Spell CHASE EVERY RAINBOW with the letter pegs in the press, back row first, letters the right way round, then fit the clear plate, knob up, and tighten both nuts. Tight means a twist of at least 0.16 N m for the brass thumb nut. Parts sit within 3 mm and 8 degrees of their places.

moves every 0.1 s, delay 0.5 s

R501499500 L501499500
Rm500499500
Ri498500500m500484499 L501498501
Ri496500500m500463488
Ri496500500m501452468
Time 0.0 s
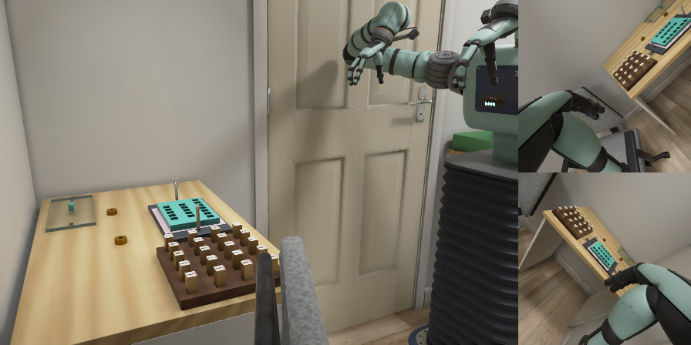C515 R578513545500600500411500455081t513490603i518589604m503590605e588491626 L601510441500600500589500545081t513510603i518411604m503410605e678493409

Ri497500500m502462462
Rm502482471
hold
Rm500498494
Rm500500496
R502495501m500500497e503492502 L502495500e502492501
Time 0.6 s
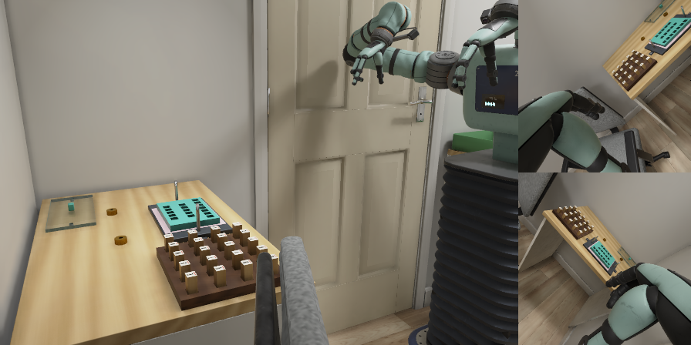C515 R578513545500600500411500455066t513490603i514589604m504547587e588491626 L601510441500600500589500545081t513510603i518411604m503410605e678493409

R503487501e509477505 L503487501e508478503
R503479501499500501500e511468506 L503479501500500501500e511466504
R503474501e511466504 L503474501e510463505
R502473501e508469502 L503473501e506467506
R500475501e505474500 L501475500e504471505
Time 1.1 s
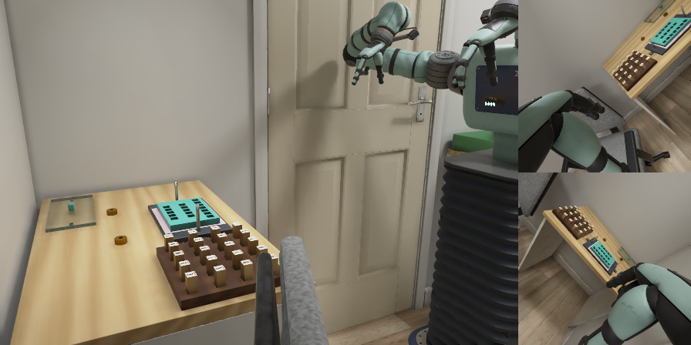C515 R578513545501600500411500455061t513489603i513589604m505537563e588491626 L601510441500600500589500545081t513510603i518411604m503410605e678493409

R499478500e505475500 L499478500e504472505
R499480499e504475500 L499480499e504474505
R500483499500500500500e504477500 L500484499e503476504
R501489500e503482500 L501491500e502482503
Re501492500 L501497500500500500500e500492502
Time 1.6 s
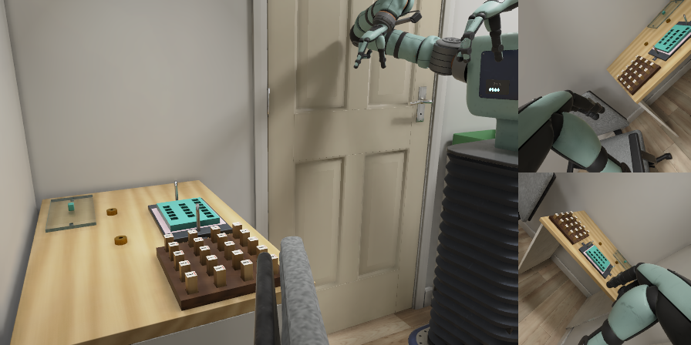C515 R579501545500600499411499455061t513489603i513589604m505537563e594475629 L602497441499600500589501545081t513510603i518411604m503410605e683476411

R501499500500500500500
hold
hold
hold
R507507497500499500500t500505501i499496501 L508497492
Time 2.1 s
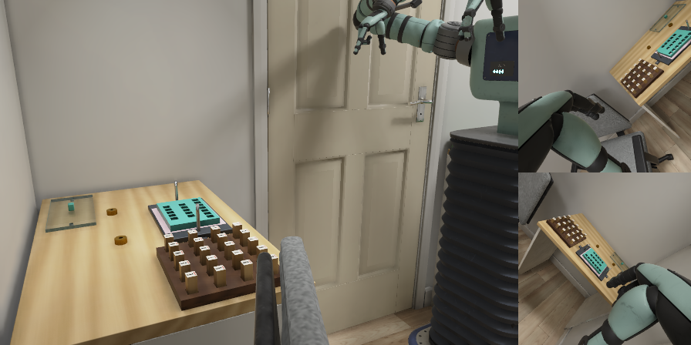C515 R579492545500600500411500455061t513489603i513589604m505537563e596462629 L601489441500600500589500545081t513510603i518411604m503410605e685462413

R511518493t500510501i499490501 L513498482
R515528488500498500500t500511501i500489501 L518498473
R519536484500497500500t500513500i500487500 L520498468
R521541483500496500500t500512500i500488500 L517499473
R520540484500497500500t500512500i500487500 L512498481
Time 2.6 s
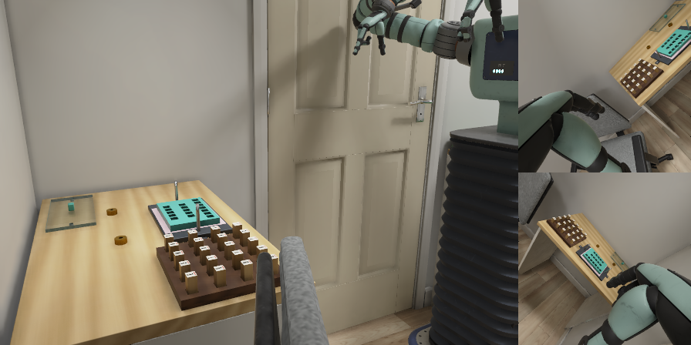C515 R578494544500600500411500455061t513489603i513589604m505537563e596461629 L601490440500600500589500545081t513510603i518411604m503410605e685462413

R517535487500497500500t500514500i500487500e484535477 L507498491
R515529489500497500500t500504500i500497500e485575476
R513527490500498500500t500498500i500499500e495607471
R514532489499498501500t500501500i500497500e512610468 L500498502
R518538486499497501500t500503500e522585473
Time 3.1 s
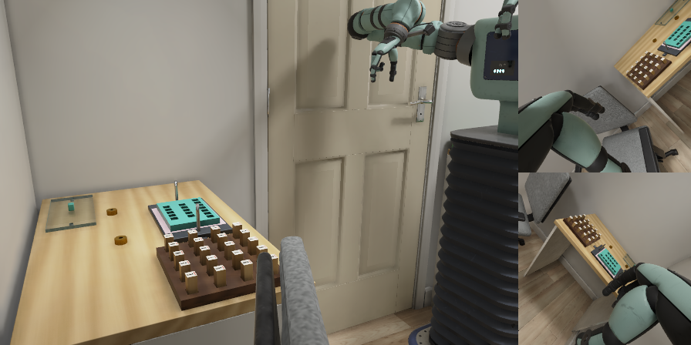C515 R588513536500600500413500450035t513506604i513571605m505537563e590468622 L610490426500600500589500545081t513510603i518411604m503410605e698463410

R522542484500497501500e524560480
R522542484500497501500t500505500e525547486
R521541484500497501500t500511498i501489498m500500499e525539490
R519539485500497500500t500501500i500499500m499500500
R515531489500497500500t500501500m499500500
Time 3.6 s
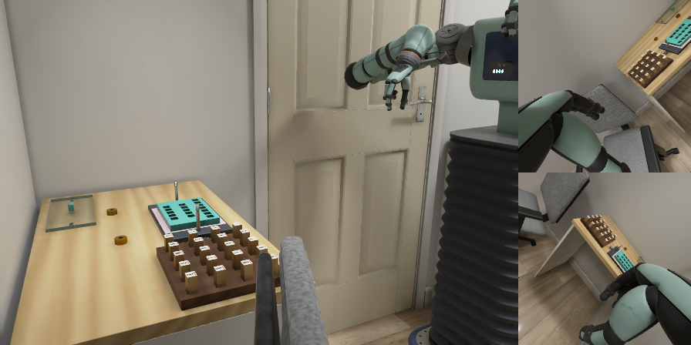C515 R596532529501600500416501446024t513513605i513563605m505537563e587510607 L611490424500600500589500545081t513510603i518411604m503410605e700463409

R510522493t500497501m500500501
R506511496
hold
R501499501500499500500
Rm500500499
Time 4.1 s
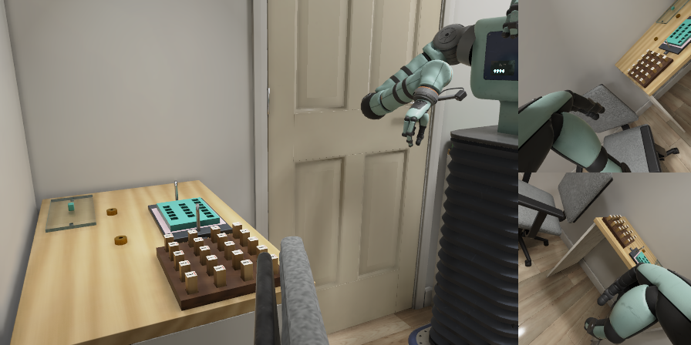C515 R607555520500600500419501442013t513521604i513556605m505537562e600536600 L611490424500600500589500545081t513510603i518411604m503410605e700463409

hold
hold
hold
hold
R501498502 L501497502
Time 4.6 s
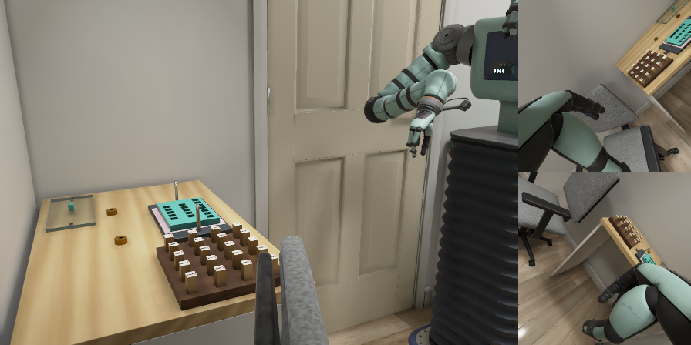C515 R609559518500600501420500440017t513519605i513559605m505537563e603539599 L611490424500600500589500545081t513510603i518411604m503410605e700463409

hold
L501497502
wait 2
B501500500
B505501500
B512502499
B519502499
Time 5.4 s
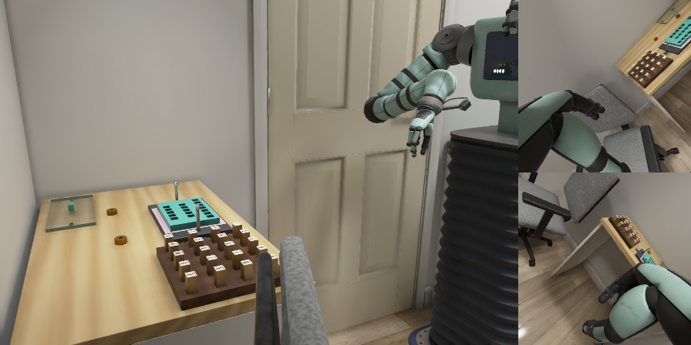C515 R609559519500600500420500440017t513519605i513559605m505537562e602539599 L611489424500600500589500545081t513510603i518411604m503410605e700463409

B526503499
R497499499 B533504498
B540505498
B546506498
B550506497
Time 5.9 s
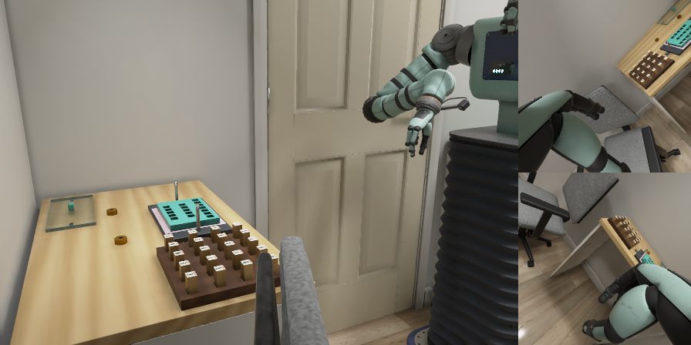C515 R606559517500600500420500440017t513519605i513559605m505537562e600539598 L609489423499600500589501545081t513510603i518411604m503410605e698463408

L500499500 B554507497
B559508497
B562508496
B564508496
B566508497
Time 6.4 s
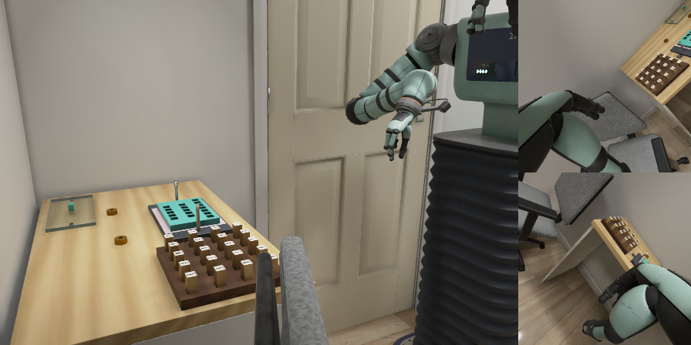C515 R587559505500600500419500441017t513519605i513559605m505537562e584539587 L589489411500600500590500544081t513510603i518411604m503410605e680463397

B567508497
B567508496
B565508496
B563508497
B561508497
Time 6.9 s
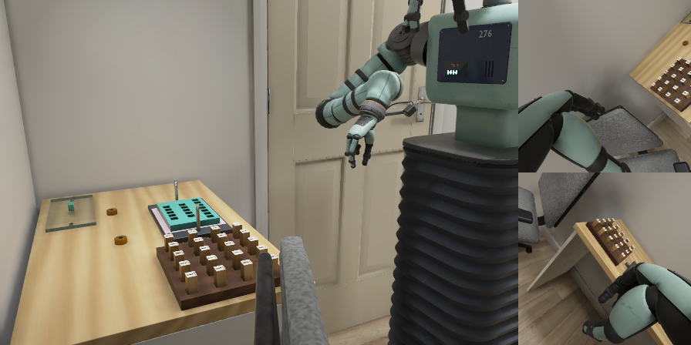C515 R558559487500600501419500442017t513519605i513559605m505537562e557539570 L559489393500600500590500543081t513510603i518411604m503410605e651463378

B557507497
B553506497
B548506497
B543505497
B537505498
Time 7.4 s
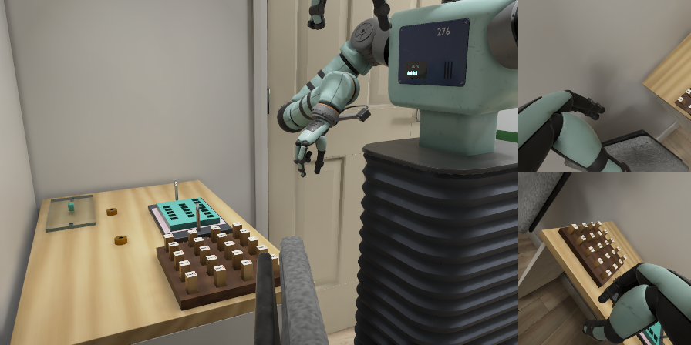C515 R527559469500600501418500443017t513519605i513559605m505537562e526539551 L526489375500600500591500542081t513510603i518411604m503410605e618463358

B530504499
B523503499
B516502499
B509501499
hold
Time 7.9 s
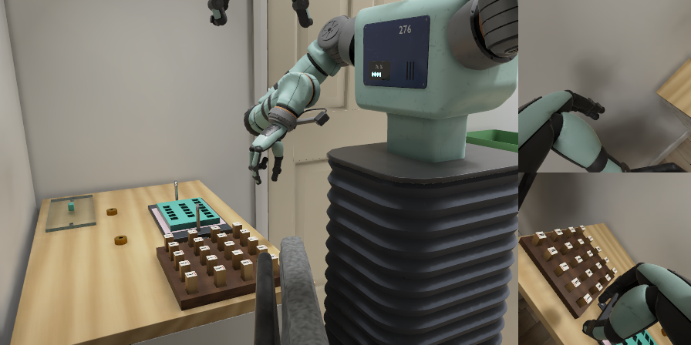C515 R503559455500600501417501444017t513519605i513559605m505537562e502539537 L501490361500600500591500541081t513510603i518411604m503410605e592463343

hold
hold
hold
hold
hold
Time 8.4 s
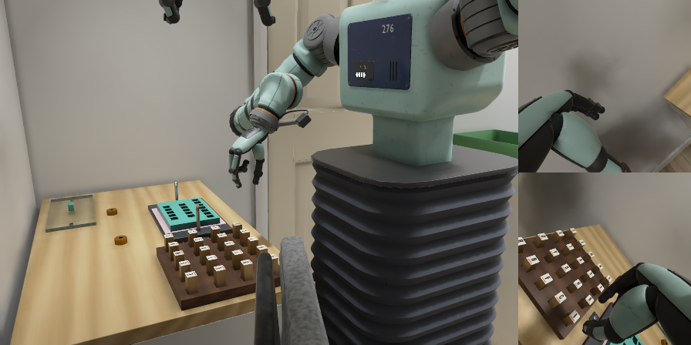C515 R495559450500600501417501444017t513519605i513559605m505537562e493539531 L492490356500600500592500540081t513510603i518411604m503410605e582463337

hold
hold
hold
hold
R500505497500503500500
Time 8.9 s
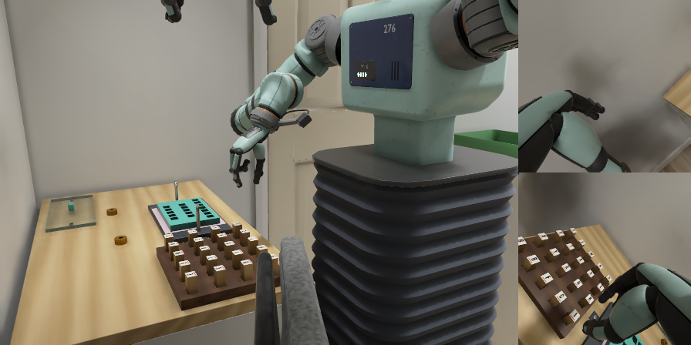C515 R495559451500600501417501444017t513519605i513559605m505537562e493539531 L493489357500600500592500540081t513510603i518411604m503410605e581463337

R499511493500507500500
R500517490500511500500
R500522488499513501500
R499525485499510501500
R499526484500506500500e503504486
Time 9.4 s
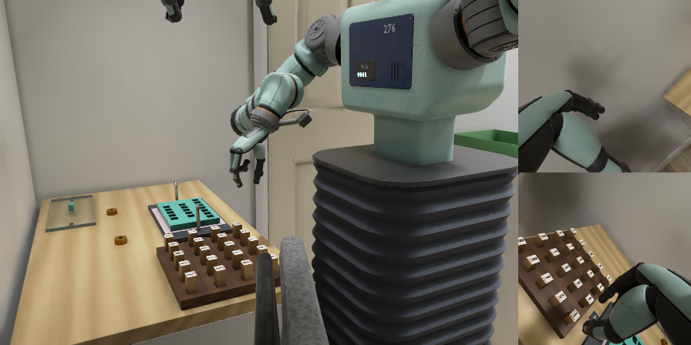C515 R495559451500600500417500445017t513519605i513559605m505537562e493539532 L493489357500600500592500540081t513510603i518411604m503410605e581463337

R499522487500503500500e499500490
R499516492e498499494
R500507496
hold
R501499501499500500500
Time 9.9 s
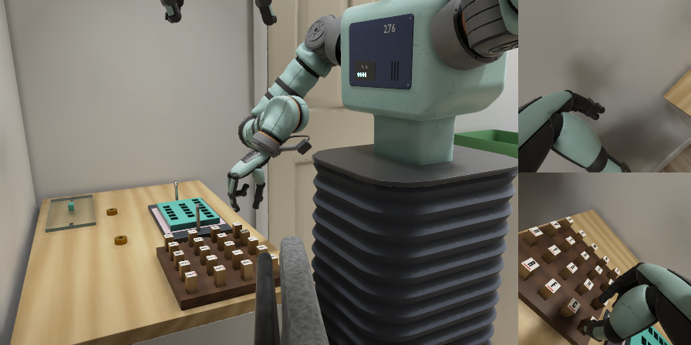C515 R494572443500600500408500461017t513519605i513559605m505537562e498545524 L493489357500600500592500540081t513510603i518411604m503410605e581463337

hold
hold
R500505501t500504500i500498500
R500511501t500506500i500495500
R501512501t500506500
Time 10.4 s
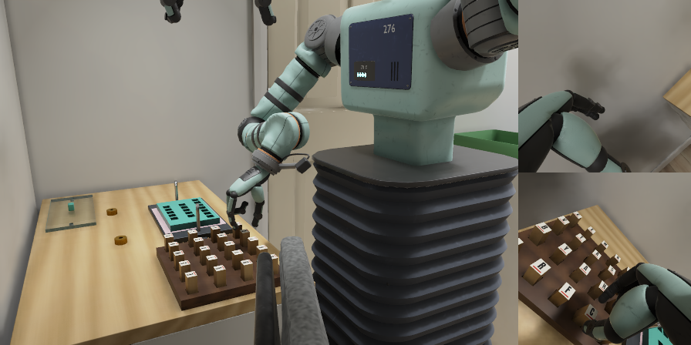C515 R494578440500600500407500463017t513519605i513559605m505537562e498545520 L493489357500600500592500540081t513510603i518411604m503410605e581463337

R501509501t500505500i500495500
R500504501t500505500i500495500
Rt500505500i500495500
Rt500505500i501495500
R501497501t500504499i500496499
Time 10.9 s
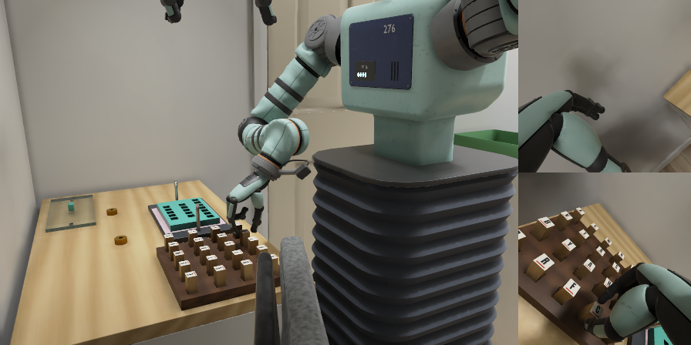C515 R494582440500600500407500463012t513522605i513556605m505537562e498545521 L493489357500600500592500540081t513510603i518411604m503410605e581463337

R501488501t500509497i501491497m500500498
R500477502t501514495i502486495m500500497e498498497
R498465503t501514495e497497496
R495458505t501515495i502485495m500500497e498498496
R483466514m500500497e492493508
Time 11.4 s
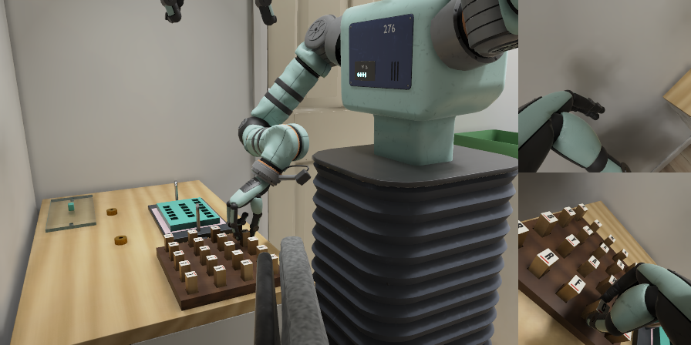C515 R494584439500600500407500463005t513527605i513552606m505537562e499546521 L493489357500600500592500540081t513510603i518411604m503410605e581463337

R469479524e484484524
R462489530e483479534
R460496532m500500497e486477538
R460498532e490476538
R460498531e493477535
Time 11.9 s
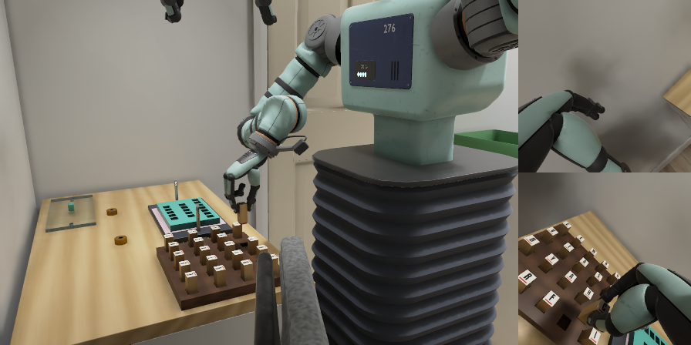C515 R491568441500600499407500463003t513528605i513551606m505537559e498545520 L493489356500600500592500540081t513510603i518411604m503410605e581463337

R460499531m500500498e496478532
R462501530
R468512525
R476523519
R487524511
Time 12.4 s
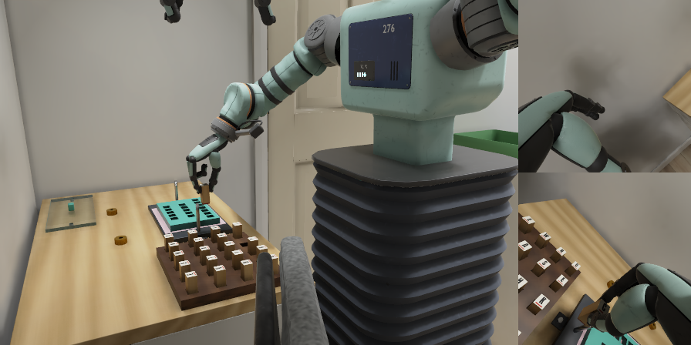C515 R470564458500600500407500463004t513528605i513551606m505537555e490534539 L493489357500600500592500540081t513510603i518411604m503410605e581463337

R497519504
R501511501
hold
R502499500
hold
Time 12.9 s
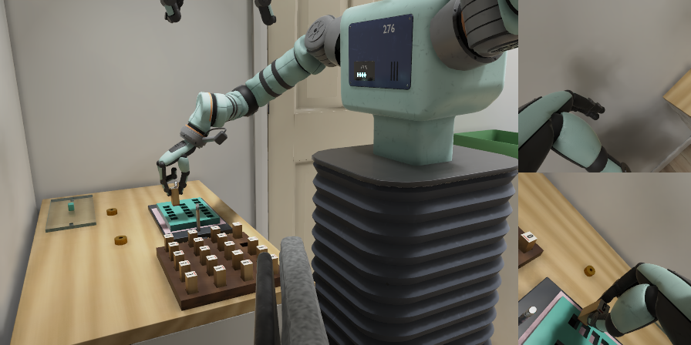C515 R452571471501600500407501463004t513528605i513551606m506537553e491526552 L493489357500600500592500540081t513510603i518411604m503410605e581463337

hold
hold
R500503499
R499507499
R499508500
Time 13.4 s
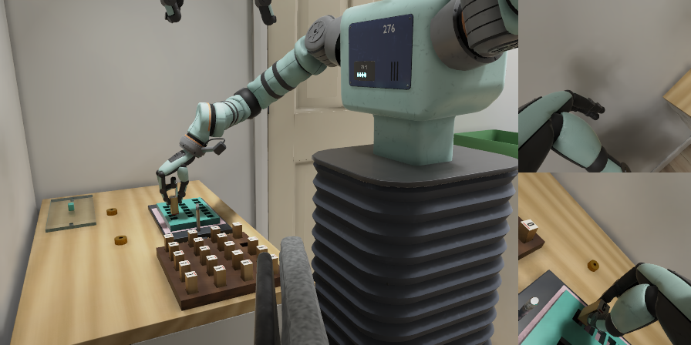C515 R452576471500600500407500463004t513528605i513551606m506537553e493528552 L493489357500600500592500540081t513510603i518411604m503410605e581463337

R500508501
R501508501
R501508501
R501505500
hold
hold
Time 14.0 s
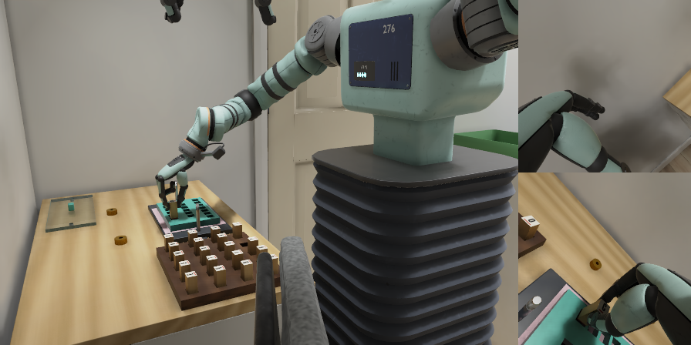C515 R451579471500600500407500463004t513528605i513551606m506537553e493530552 L493489357500600500592500540081t513510603i518411604m503410605e581463337

Rt502511497i502489496m500501499
Rt501504499i501496499m500501500
Rt500499500i500501500m500499500
Rt500499500m500499501
Rt500498500i500502500
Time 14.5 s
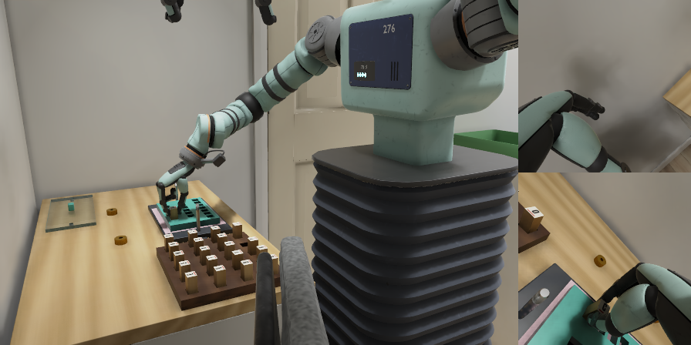C515 R451582471500600500407500463004t512528605i513551606m506537553e494531551 L493489357500600500592500540081t513510603i518411604m503410605e581463337

Rt500498500i500502500
Rt500495500i499506500m500500501
Rt500493500i499507500m500500504
Rm500500503
Rt500497500i500502500m500500506
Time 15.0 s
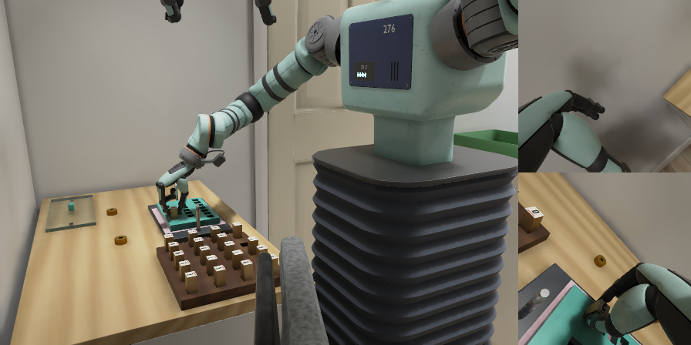C515 R451582471500600500407500463006t512526605i513553606m506537553e494531551 L493489357500600500592500540081t513510603i518411604m503410605e581463337

hold
Rm500500504
hold
Rm500500502
hold
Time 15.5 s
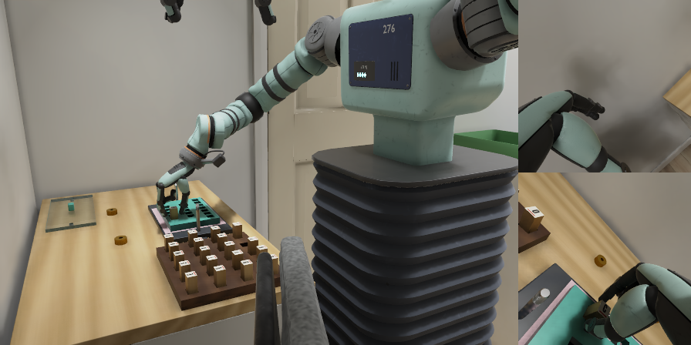C515 R451582471500600500407500463016t512520605i512559606m506537556e494531551 L493489357500600500592500540081t513510603i518411604m503410605e581463337

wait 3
R501497501
R501486501
R503476498
R512473488e492495492
R521474477e491501482
R529484467e494512471
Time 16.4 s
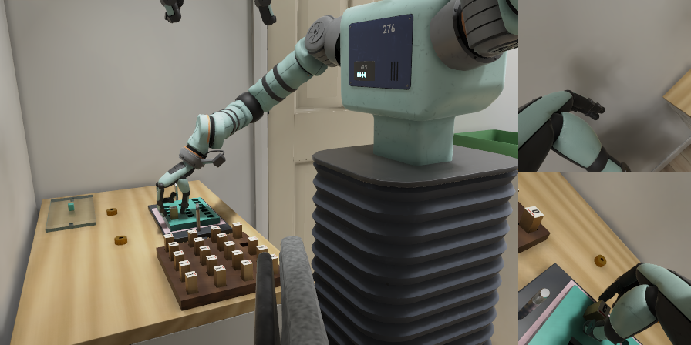C515 R451582471500600500407500463017t512519605i512560606m506536562e494531551 L493489357500600500592500540081t513510603i518411604m503410605e581463337

R534495461e499519463
R537500459e503521459
R536503460
R535509463
R532513466
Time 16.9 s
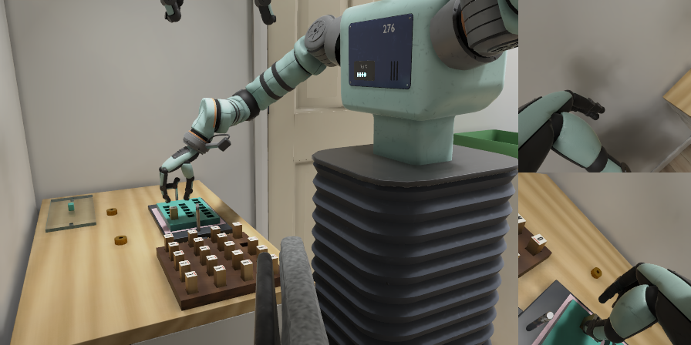C515 R456572465500600500407500463017t512519605i512560606m506536562e491530548 L493489357500600500592500540081t513510603i518411604m503410605e581463337

R524513474
R516511484
R508506493
hold
hold
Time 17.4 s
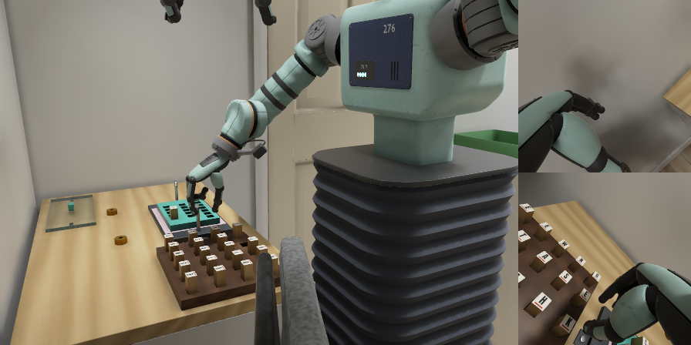C515 R475573443500600500407500463017t512519605i512560606m506536562e494541526 L493489357500600500592500540081t513510603i518411604m503410605e581463337

hold
R500505501t500505500i500495500e496497501
R500511501t500507500i500492500
R500511502
R501509502t500506499i501492499
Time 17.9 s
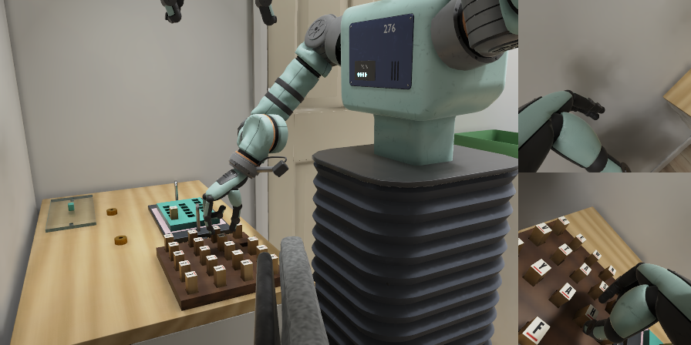C515 R483578434500600500407500463017t512519605i512560606m506536562e498545517 L493489356500600500592500540081t513510603i518411604m503410605e581463337

R501505501t500506499i501492499
Rt500502499i500497499
Rt501505499i501493498
R501497501t502511497i502489496m500500498
R500488501t502515496i503485495m500500497
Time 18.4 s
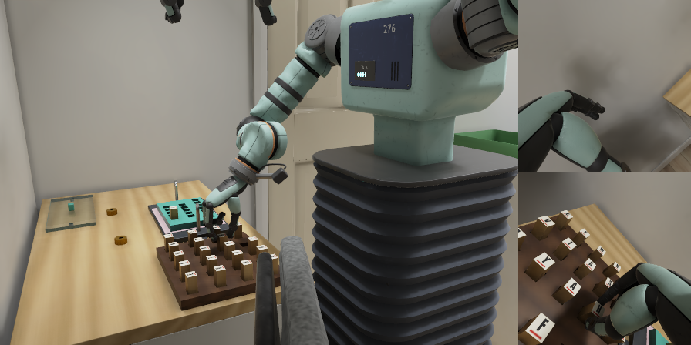C515 R482582435500600500407500463008t512524605i513554606m506536562e498545518 L493489356500600500592500540081t513510603i518411604m503410605e581463337

R500477501
R499464503t501514495m500500497e496496497
R496457507m500500497e493494498
R486465519t502514495
R476479532
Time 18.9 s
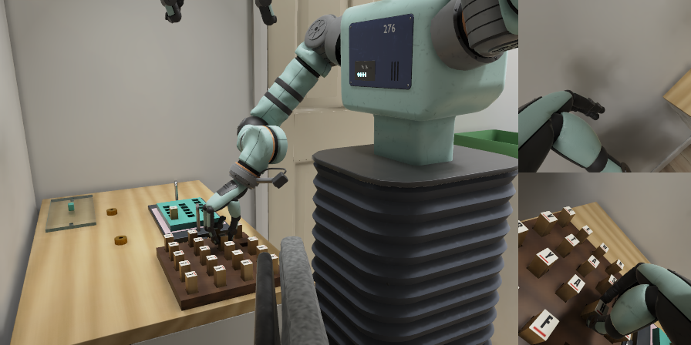C515 R483584435500600500407500463005t512526605i513550606m506536562e498545518 L493489357500600500592500540081t513510603i518411604m503410605e581463337

R470490538m500500497
R468496540
R468498541e493480543
R468498541m500501498
R469499540
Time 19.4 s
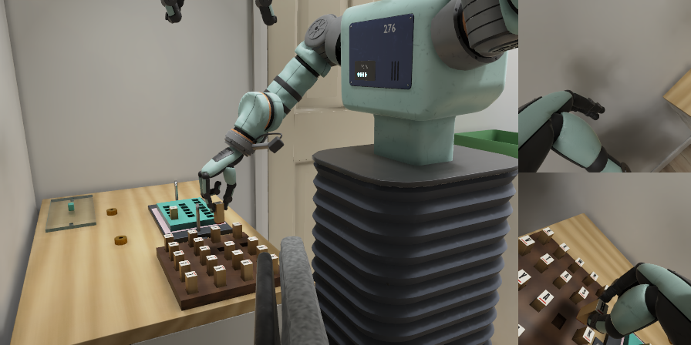C515 R479567439500600500407500463004t512527604i515550606m506537557e495543520 L493489356500600500592500540081t513510603i518411604m503410605e581463337

R470501539
R474512533
R481523525
R490524514
R498519505t504514496i501485494
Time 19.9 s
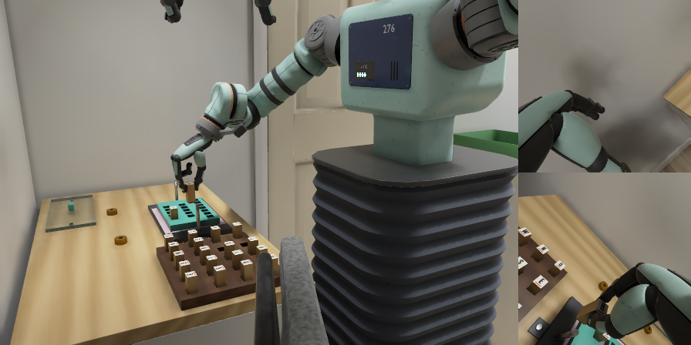C515 R462564460500600500407500463004t512527604i515550606m506537554e492533543 L493489357500600500592500540081t513510603i518411604m503410605e581463337

R501510501500500501500
hold
R501499500
hold
R501499500500499500500t500514495i502487495
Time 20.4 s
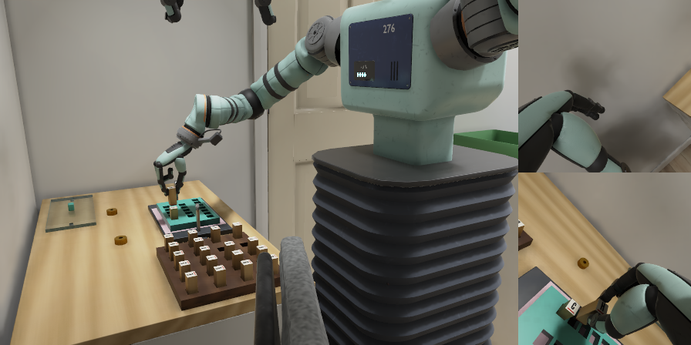C515 R449573476501600500407500463004t512527604i515550606m506538553e496529555 L493489357500600500592500540081t513510603i518411604m503410605e581463337

R500502501500495500500
R499506502500492500500
R499508502500494500500
R500507501
R501508500
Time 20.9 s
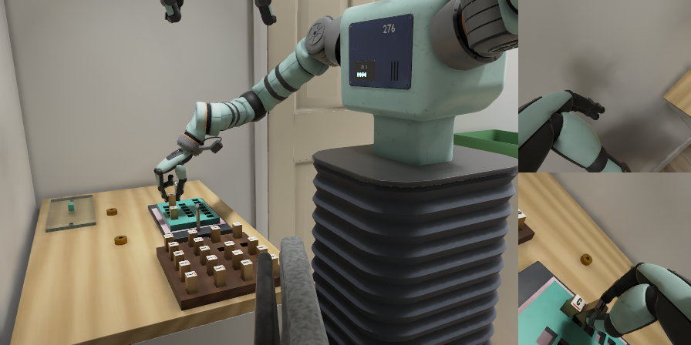C515 R449576476500600500407500463004t515527605i513550605m506538553e497531555 L493489357500600500592500540081t513510603i518411604m503410605e581463337

R501508500
R501504500
hold
Rt499514496i502486495
R501499501
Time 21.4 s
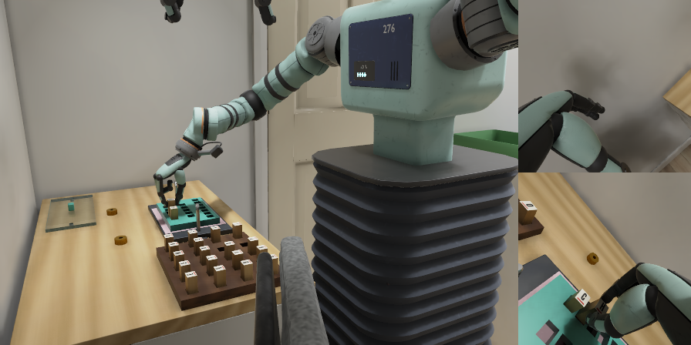C515 R449579476500600500411500455004t515527604i513550606m506538553e497530556 L493489357500600500592500540081t513510603i518411604m503410605e581463337

Rt500510497i502489496
Rt501504499i501496499
Rt501500500i500501500
Rt501499500i500501500
Rt501498500i500502500
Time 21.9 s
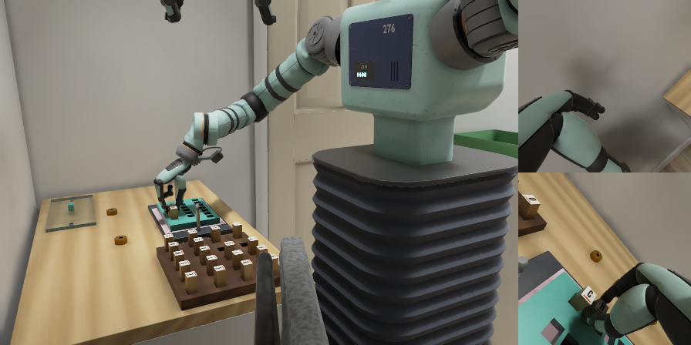C515 R449582476500600500411500455004t514527604i513550606m506538553e498531556 L493489357500600500592500540081t513510603i518411604m503410605e581463337

Rt501497500i500502500
Rt500494500i499506500m500500501
Rt499494500i499507500m500499504
Rt499496500m500499503
Rt499498500m500499506
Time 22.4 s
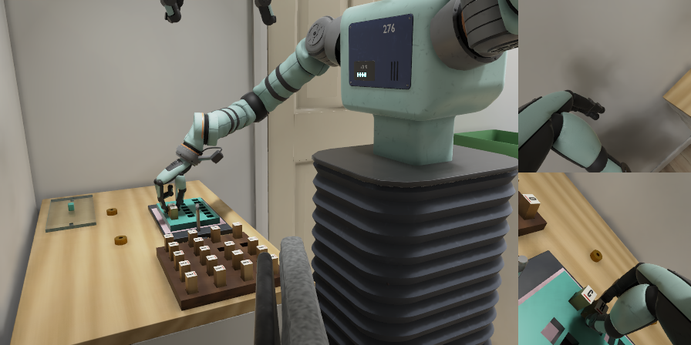C515 R449582476500600500411500455007t514526605i513552606m506538553e498531556 L493489357500600500592500540081t513510603i518411604m503410605e581463337

hold
Rt499500500m500500503
Rm499500502
Rm499500502
R501497500
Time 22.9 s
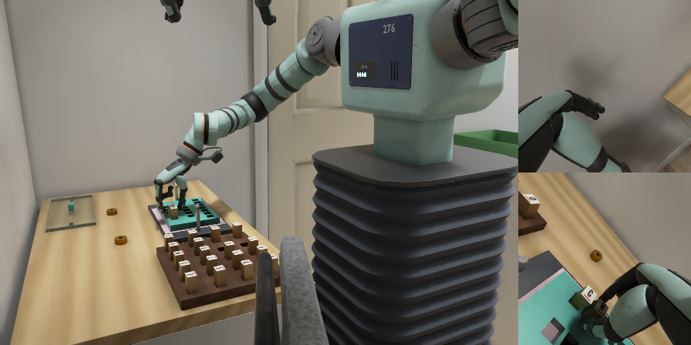C515 R449582476500600500411500455016t514519605i512559606m506537556e498531556 L493489357500600500592500540081t513510603i518411604m503410605e581463337

R501488500m500500502
R502479499
R506473490
R511473479500501500500e488497485
R516483468500502500500m500501500
R520493459500503500500
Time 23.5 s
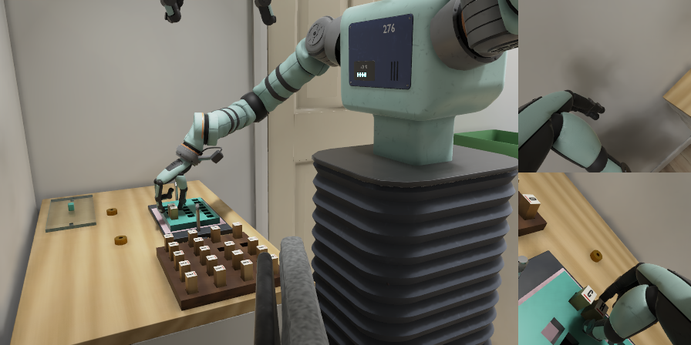C515 R449582476500600500411500455017t513519605i512560606m505536561e498531556 L493489357500600500592500540081t513510603i518411604m503410605e581463337

R522498456500503500500
R522498456500502500500
R522498457500502500500
R523499458500502500500
R522502458500502500500e503510456
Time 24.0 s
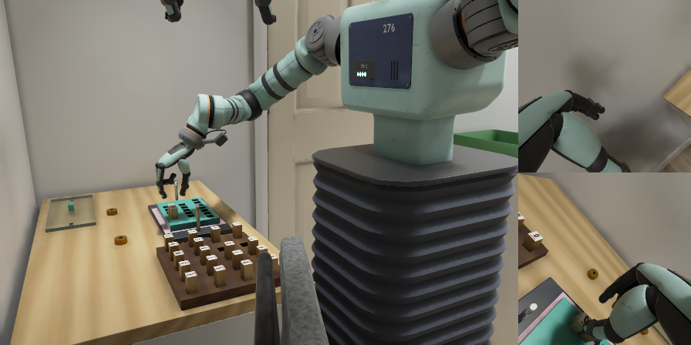C515 R453571467500600500410500456017t513519605i512560606m505536562e493530550 L493489357500600500592500540081t513510603i518411604m503410605e581463337

R521506458500502501500e505507457
R520510461e508505461
R518512466499501500500e508503467
R514512475
R509509484
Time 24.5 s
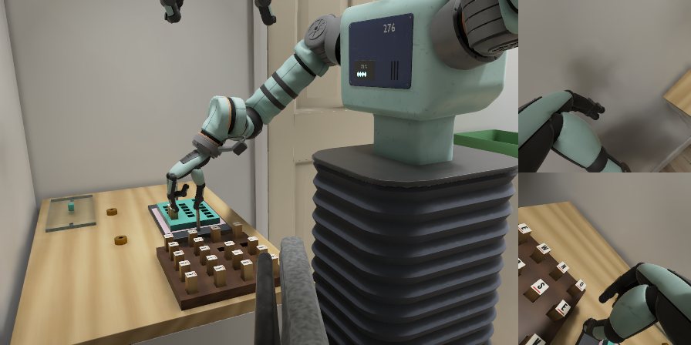C515 R465571443500600500408500461017t513519605i512560606m505537562e493540525 L493489357500600500592500540081t513510603i518411604m503410605e581463337

R505504493
hold
hold
hold
R500505502t500504500i501495500
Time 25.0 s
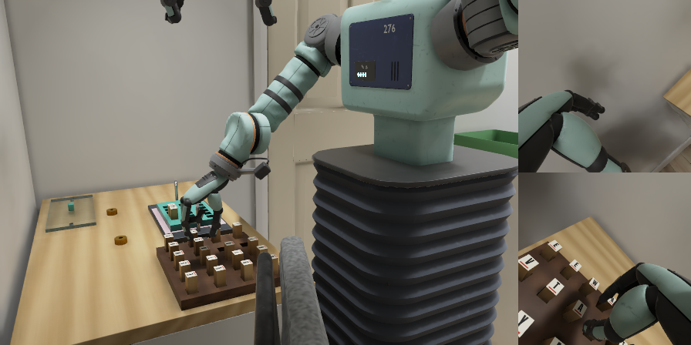C515 R475577422500600501407500464017t513519605i512560606m505537562e497543505 L493490356500600500592500540081t513510603i518411604m503410605e581463337

R500511502t500506500i501493500
R500512502i501492500
R501510502t500505500i500493500
R501505502t499505500i500493500
Rt499505500i500493500
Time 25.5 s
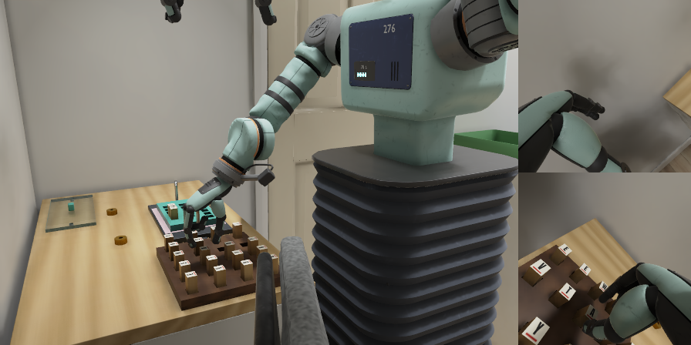C515 R476578420500600500407500463017t513519605i512560606m505537562e498543503 L493489357500600500592500540081t513510603i518411604m503410605e581463337

Rt500503499i501495498
R501496501t501508497i502490496m500500499
R501487501t502513495i503485493m500500497
R500476502t502515495e495495498
R499463504t502515495i502486495m500500497
